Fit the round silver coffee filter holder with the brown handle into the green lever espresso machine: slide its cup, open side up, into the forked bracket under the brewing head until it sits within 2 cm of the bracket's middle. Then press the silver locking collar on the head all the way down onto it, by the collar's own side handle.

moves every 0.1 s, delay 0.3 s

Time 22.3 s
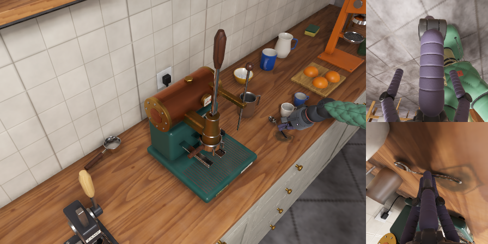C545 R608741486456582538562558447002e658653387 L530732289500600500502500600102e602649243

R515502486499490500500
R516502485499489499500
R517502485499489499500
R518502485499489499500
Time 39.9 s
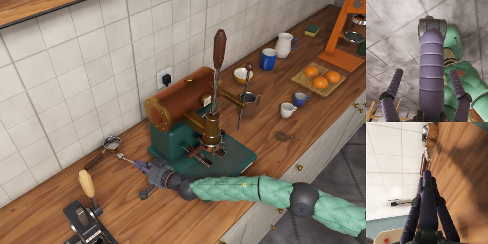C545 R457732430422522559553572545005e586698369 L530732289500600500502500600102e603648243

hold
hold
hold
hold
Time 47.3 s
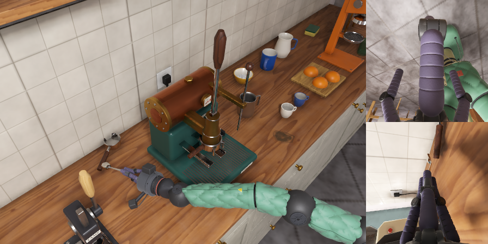C545 R446725414417522551549573548005e581699361 L530732289500600500502500600102e602648243

R501515507499499504500
R505509508
R508503506500500501500e503509502
R512497503500501498500e504494503
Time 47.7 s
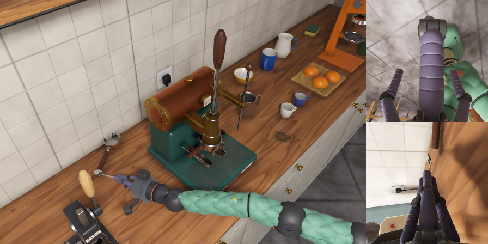C545 R442732413414519547543577547005e578709360 L530732289500600500502500600102e603648243

R514494501499502496500e507483503
R516493499499502494500e506476504
R516493500499502494500e508473505
R517493500500503494500e506474504
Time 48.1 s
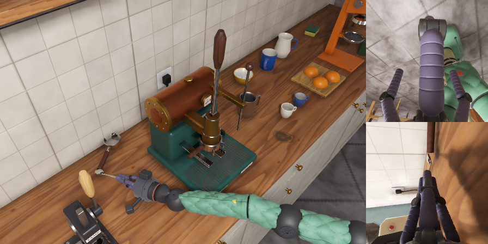C545 R443733415414519547542578546005e580709361 L530732289500600500502500600102e603648243

R517493501500503494500
R517493502500504494500
R517494503500504494500
R516495505500504495500
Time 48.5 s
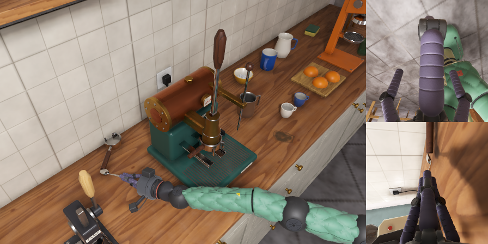C545 R448732415416525549548575545005e583699363 L530732289500600500502500600102e602648243

R516495507500504496500
R516496510500504497500
R516496511500504498500
R515497512500504498500
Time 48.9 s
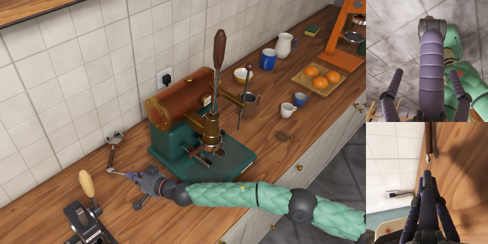C545 R452730416420530551554572543005e585692364 L530732289500600500502500600102e602648243

R515496512500504498500
R515497512500504498500
R513497511500504498500
R510498507500503499500
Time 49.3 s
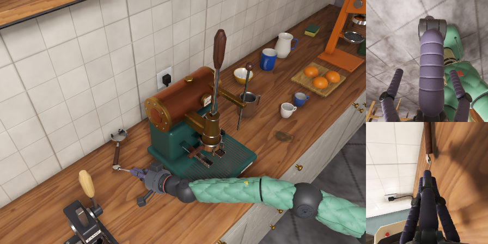C545 R456730419422532553557571541005e587689366 L530732289500600500502500600102e602648243

hold
R503498501
hold
hold
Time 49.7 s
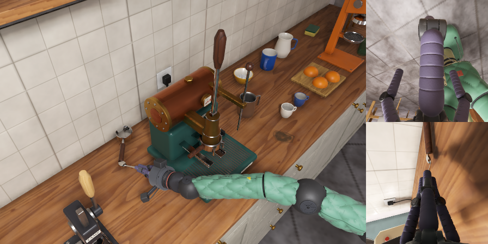C545 R460729423425534556560570539005e589686367 L530732289500600500502500600102e602648243

R498498496500502501500
R494499493499502502500
R488499493499503504500
R483500496498502505500
R480500504498502506500
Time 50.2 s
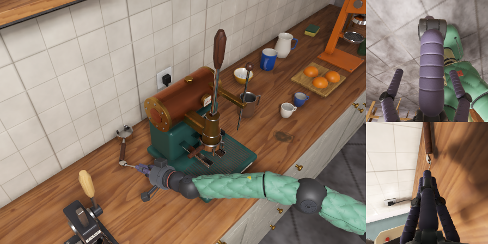C545 R460729423425534557560570538005e588687367 L530732289500600500502500600102e602648243

R481500510497502506500
R488500512498503506500
R498499511498503505500
R507498507498503503500
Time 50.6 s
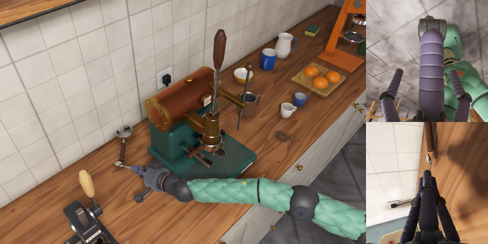C545 R454730423425532558558574534005e583697364 L530732289500600500502500600102e602648243

R514497503499503501500
R517497501499503500500
R519496500499504499500
R519497500499504499500
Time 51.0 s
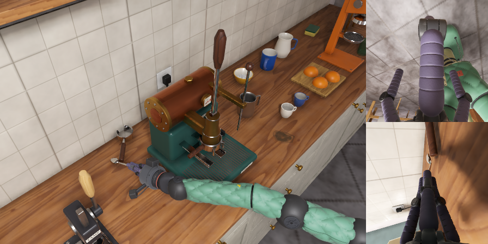C545 R452731427425530560555578530005e582701365 L530732289500600500502500600102e603648243

R518497500499504499500
R518497501499504499500
R516496502499504499500
R513491501499504500500
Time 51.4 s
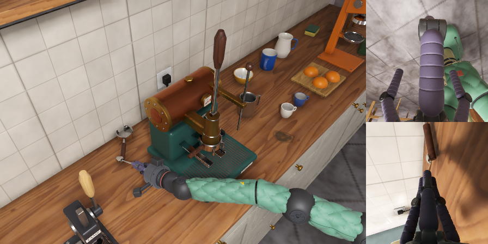C545 R458730427428531562557578527005e585694366 L530732289500600500502500600102e602648243

R508486500498505502500
R505483502498507504500
R503483507498509506500
R504489512499510507500
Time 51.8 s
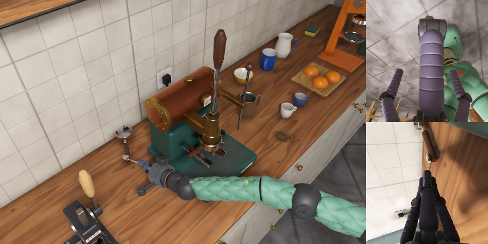C545 R462729428431532565558578524005e587690366 L530732289500600500502500600102e602648243

R504494516499511507500
R505498516500510506500
R504499515500509506500
R504499509500506504500
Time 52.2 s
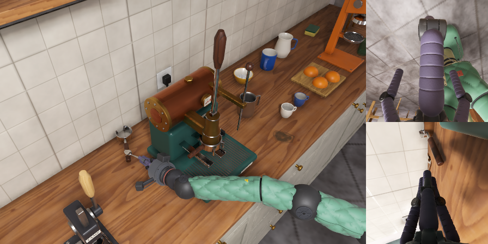C545 R463725431436530571555582516005e585693365 L530732289500600500502500600102e602648243

hold
hold
R502497499
hold
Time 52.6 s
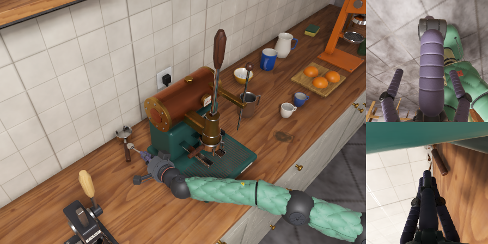C545 R463726436441527576552585511005e583698364 L530732289500600500502500600102e602648243

hold
hold
hold
R501499501500500502500e497506501
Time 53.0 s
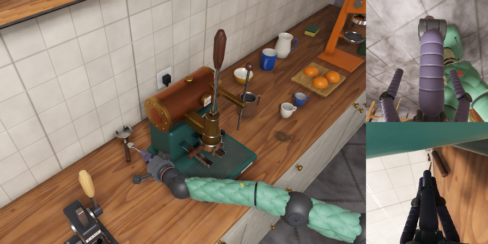C545 R463726436441526577552585510005e583699364 L530732289500600500502500600102e602648243

R499501504500500504500
R496504507500500506500
R494505509500499508500
R494506509499499508500
R495506508499499508500
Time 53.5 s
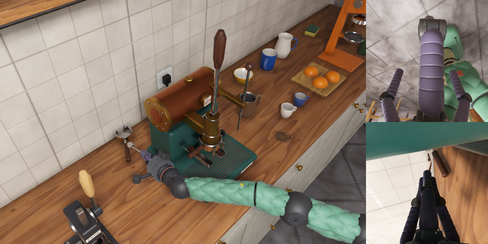C545 R463726437441525577550586510005e582701364 L530732289500600500502500600102e602648243

R498507504
R500507502
R502506500500500502500
R503506499
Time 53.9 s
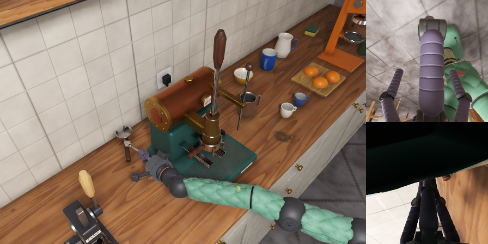C545 R460729440438521576542590509005e580710364 L530732289500600500502500600102e603648243

R504505498499500501500
R504504497499500500500
R505502494498500499500
R505500492497500498500
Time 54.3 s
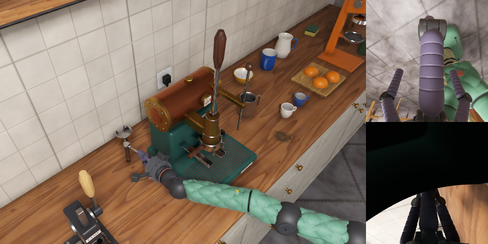C545 R459732441438520576540591509005e580714364 L530732289500600500502500600102e603648243

R506498490496500497500
R506495490496500497500
R506495490496499496500
R506494489496499496500
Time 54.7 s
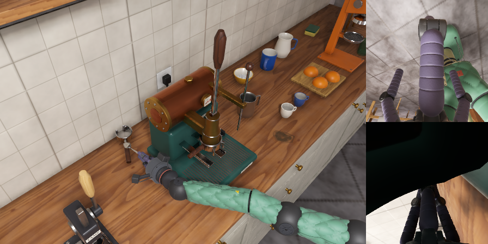C545 R460733440438521575540591508005e580711364 L530732289500600500502500600102e602648243

R506494488496498496500
R506494488495498497500
R505494488495498497500
R505494488495498496500
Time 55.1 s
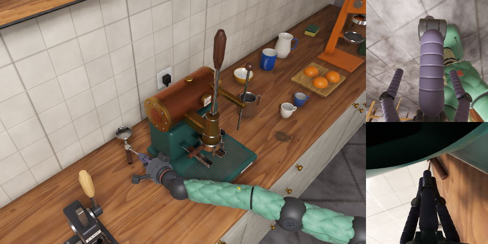C545 R461731437438526574543590504005e582704365 L530732289500600500502500600102e602648243

R505494488496498496500
R505494489496498496500
hold
hold
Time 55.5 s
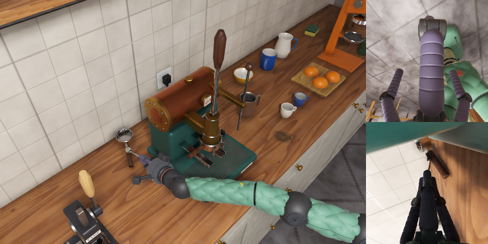C545 R462730434438532572546589501005e583698365 L530732289500600500502500600102e602648243

hold
R503498498
hold
hold
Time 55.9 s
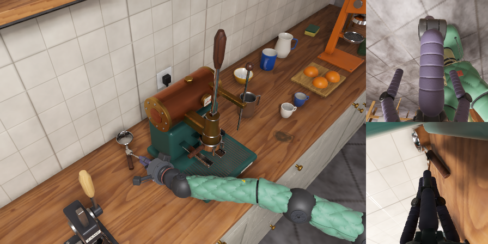C545 R462729432438535570549587500005e584695365 L530732289500600500502500600102e602648243

R504498495498499499500
R506497490498499498500
R508495484497498497500
R509494479496497496500
R510493477495497496500
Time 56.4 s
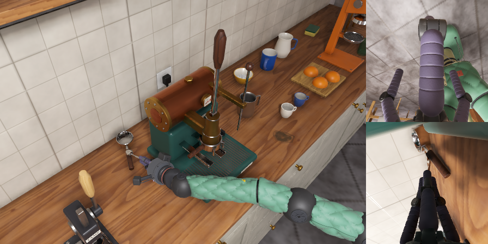C545 R463729432438535570549587499005e585694365 L530732289500600500502500600102e602648243

R510493475495497495500
R511493474494497495500
R512493474494497495500
R513493473494497495500
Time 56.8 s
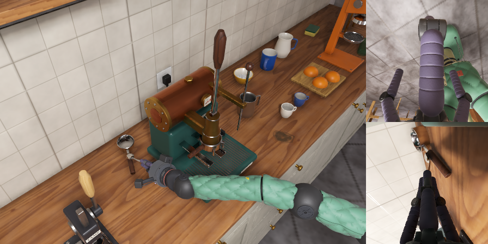C545 R465727426437540567552586498005e588686364 L530732289500600500502500600102e602648243

R515493472495497495500
R517494472495497495500
R519494471495496495500
R522494471496497495500
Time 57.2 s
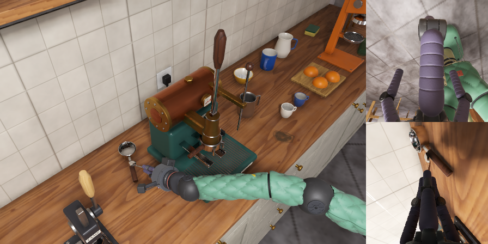C545 R468725417437547562556583495005e592677363 L530732289500600500502500600102e602648243

R524494472496497495500
R526495472496497495500
R527495471496497496500
R528495471496498496500
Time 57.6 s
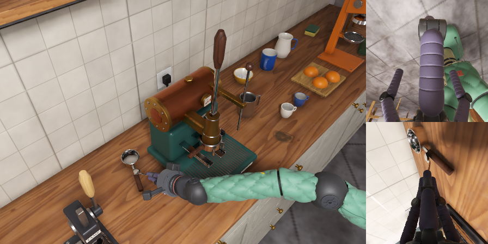C545 R473724409437551558559580494005e596670362 L530732289500600500502500600102e602648243

R529495471496498496500
R529495471496498495500
R529495472496498495500
R528496472497498495500e518478497
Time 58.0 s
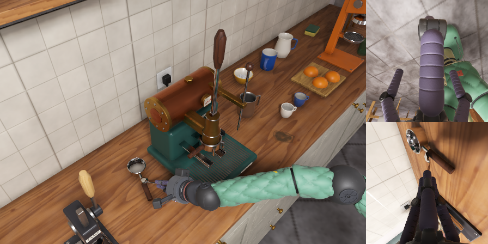C545 R482722399437556554563577493005e605660360 L530732289500600500502500600102e602648243

R528496471497497496500e517480497
R528496471497497496500
R528496471496498495500
R528496471496498495500
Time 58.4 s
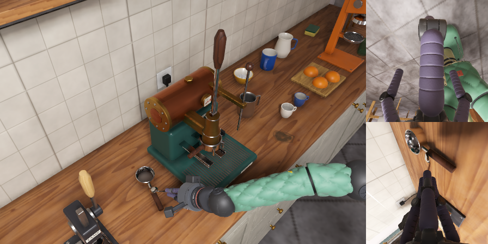C545 R492721390438560550566574492005e613652359 L530732289500600500502500600102e602648243

R527496472497498495500
R525493474497497496500
R521489478496498496500
R513481486496498496500
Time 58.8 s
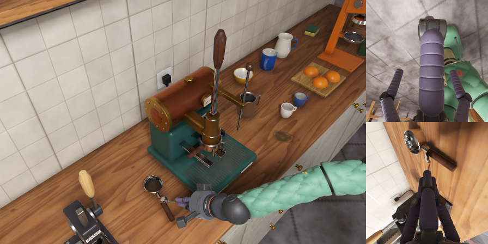C545 R500720381439564547570571492005e620647357 L530732289500600500502500600102e602649243

R505475494497499496500
R501474499
R499478500499500498500
R499484500
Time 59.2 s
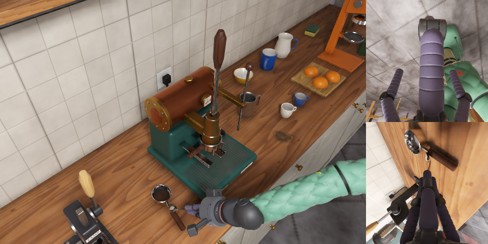C545 R506718375441568543572568491005e624644357 L530732289500600500502500600102e602649244

R500491500
hold
hold
hold
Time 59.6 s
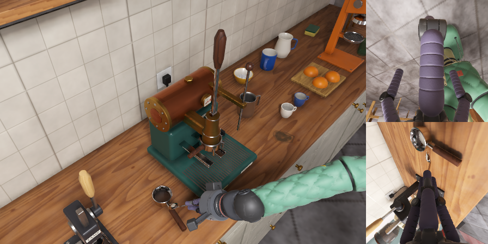C545 R506710375443571542575566490005e625642357 L530732289500600500502500600102e602649244

hold
R500498499
R499498500
hold
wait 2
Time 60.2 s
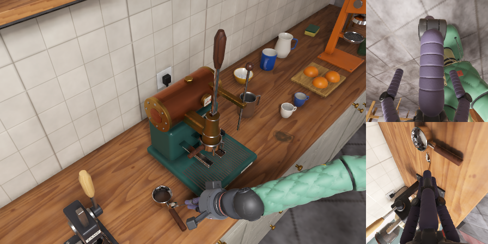C545 R506710375443571542575566490005e625642357 L530732289500600500502500600102e602648244

hold
R509493496499500499500
R519488493499500497500
R534480490498499494500
R547475490496499491500
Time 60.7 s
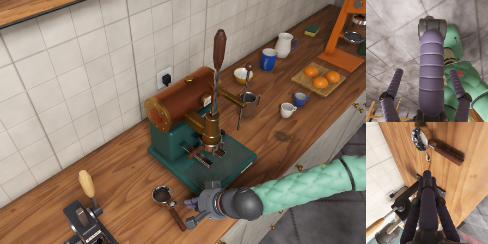C545 R506710375443571542575566490005e625642357 L530732289500600500502500600102e602648244

R556474498495499490500
R563476507495499490500
R565480519495500491500
R566484528495501492500
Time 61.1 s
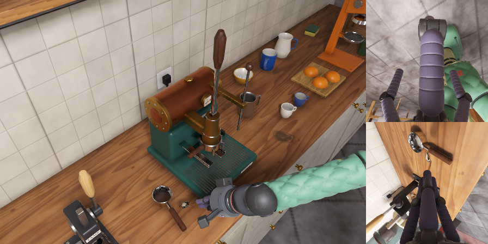C545 R519703373448576539580559489005e636637357 L530732289500600500502500600102e602648243

R566488535495503494500
R566490538494506497500
R565493541493511500500
R565494543492516502500
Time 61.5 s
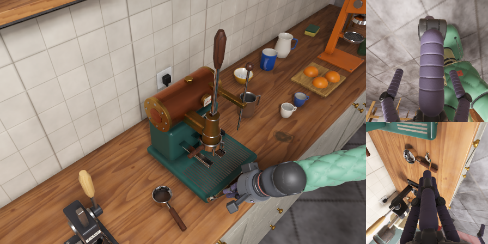C545 R540698381455583534584552485005e654633360 L530732289500600500502500600102e602649244

R564497544490520505500
R563498546489524507500
R562500547488528510500
R561501548488531511500
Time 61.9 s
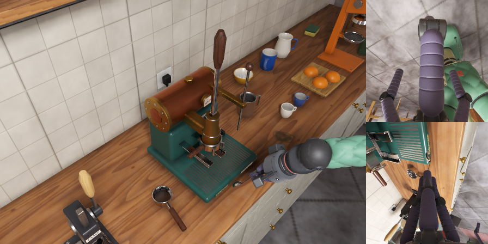C545 R561697395459585533580551468004e672632359 L530732289500600500502500600102e602649244

R561503548487533513500
R560503548487534514500
R560504548487535516500
R559505547487537517500
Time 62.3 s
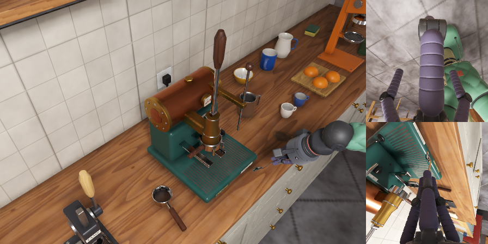C545 R581698411459585534557553437004e683631351 L530732289500600500502500600102e602649244

R558507545487538520500
R556510541487540523500
R552513536488539526500
R548515531490539527500
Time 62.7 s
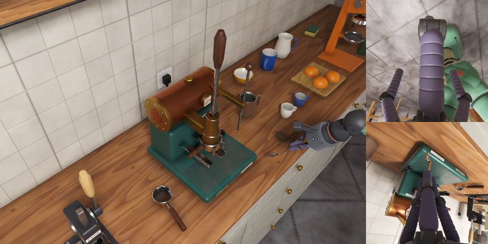C545 R600700427457582537516548413004e683629341 L530732289500600500502500600102e602649244

R542515526491536528500e479505487
R537516521492533528500e480513489
R532517518492530528500
R528518516493528529500
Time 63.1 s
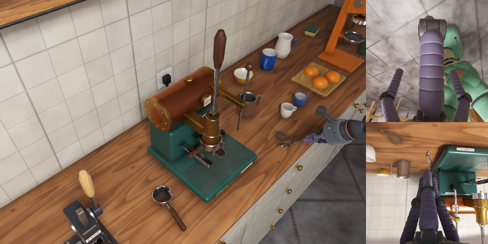C545 R615705438451574547464532412004e676628334 L530732289500600500502500600102e602649244

R525519515493527530500
R524520515492526534500
R524521516492527537500
R524523517491526541500
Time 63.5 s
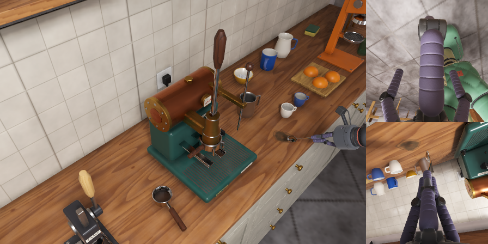C545 R625711444446561557431506428004e670633333 L530732289500600500502500600102e602649244

R523524518491525543500
R523525519491523545500
R522525520491521545500
R520526520492518545500
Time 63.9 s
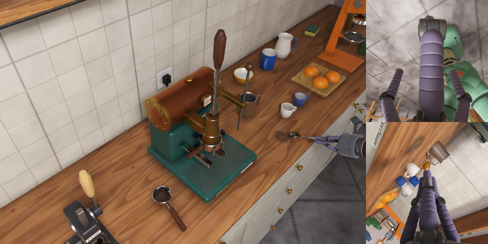C545 R632720449441543568420465452004e666640339 L530732289500600500502500600102e602649244

R517526519493515544500e506535551
R513529516494511539500e507539551
R509531513496507534500e507542549
R504532509498504526500
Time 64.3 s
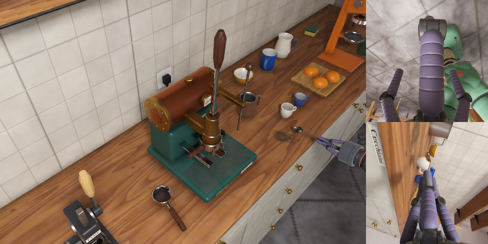C545 R638729456440520578441424474004e667649354 L530732289500600500502500600102e602649244

R500531506500502519500
R498525504501501512500
R497519504502500507500
R498511502
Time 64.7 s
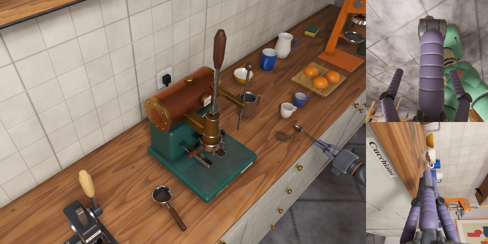C545 R640740461442502581468407480005e669662369 L530732289500600500502500600102e602648244

R499504501501500501500
hold
hold
R501499499500500500510
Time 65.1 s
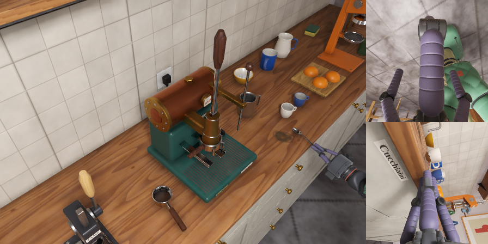C545 R639745462442498581474406478004e669668375 L530732289500600500502500600102e602648243

R501499499500500500508
hold
R501498499
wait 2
R501498499500500500518
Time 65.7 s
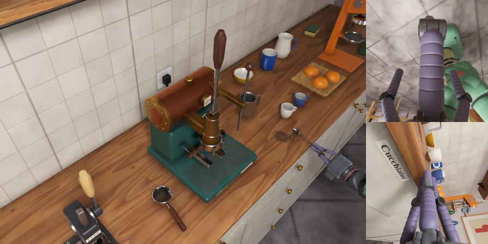C545 R639745462442498581473406478006e669668375 L530732289500600500502500600102e602648243

hold
hold
hold
hold
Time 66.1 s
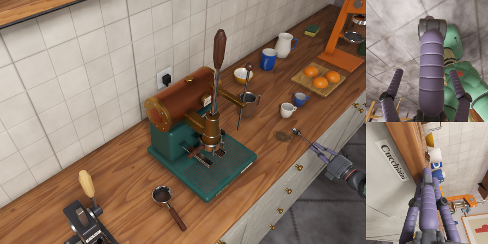C545 R639745462442498581473406479015e669668375 L530732289500600500502500600102e602648244

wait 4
R506498492
R512498483
R518497476502499495500
R519496473505497488496
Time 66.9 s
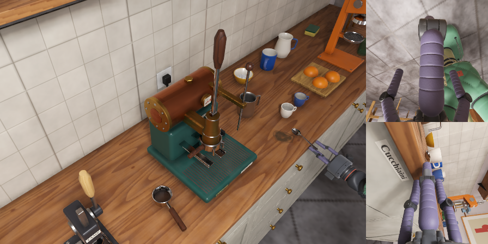C545 R639745462442498581473406479032e669668374 L530732289500600500502500600102e602648243

R515493479509495477500
R509490486513492468494
R505487492516489462500
R503487494518487459494
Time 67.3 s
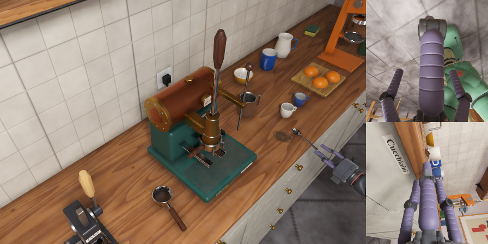C545 R644745454440500580466409475032e671664370 L530732289500600500502500600102e602648243

R502487496519485459500
R501488498520484459497e495488479
R500488500520483460500
R499489502520481461497
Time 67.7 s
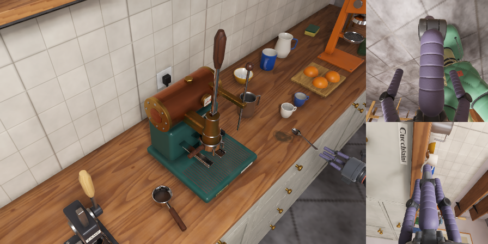C545 R645742452434513574437437455023e670658363 L530732289500600500502500600102e602649244

R498490504521480462500
R497491506521478463500
R495492508521477464497
R494492510521476464494
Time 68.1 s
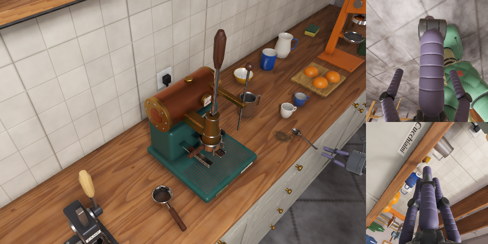C545 R645738452429529565430482431017e668655358 L530732289500600500502500600102e602649244

R494492512521475465500
R494493513520473466500
R493494514520472467500
R492494515520470468497
